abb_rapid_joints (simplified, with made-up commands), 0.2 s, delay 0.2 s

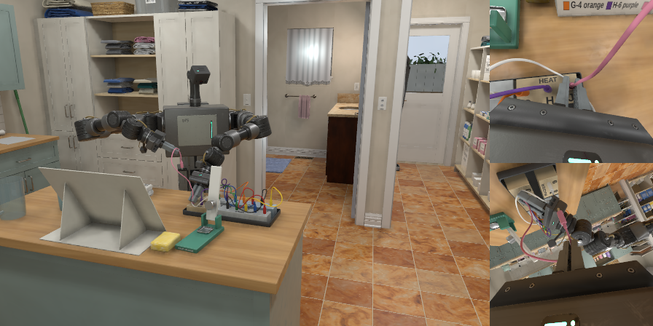R joints 92 50 -75 104 -44 25 -82, 566 -136 255, 18 86 -47, -92 31 23, 3. L joints 94 6 -105 76 -39 -7 109, 668 -78 63, 42 -51 -75, -78 -63 -1, 10. Torso joints 719. Base. Camera 2258 -195 631, -95 20 -25, 21 98 0
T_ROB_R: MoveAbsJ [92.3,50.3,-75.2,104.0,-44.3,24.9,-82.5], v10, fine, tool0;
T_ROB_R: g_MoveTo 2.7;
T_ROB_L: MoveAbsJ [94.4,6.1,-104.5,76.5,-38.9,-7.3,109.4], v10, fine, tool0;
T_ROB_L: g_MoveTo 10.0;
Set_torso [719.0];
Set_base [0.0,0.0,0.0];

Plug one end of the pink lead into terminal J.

T_ROB_R: MoveAbsJ [92.4,50.1,-75.2,103.5,-44.4,25.2,-82.6], v20, fine, tool0;
T_ROB_R: g_MoveTo 3.4;
T_ROB_L: MoveAbsJ [94.1,5.5,-104.6,75.4,-39.9,-6.2,109.2], v30, fine, tool0;
T_ROB_L: g_MoveTo 0.0;
Set_torso [717.9];
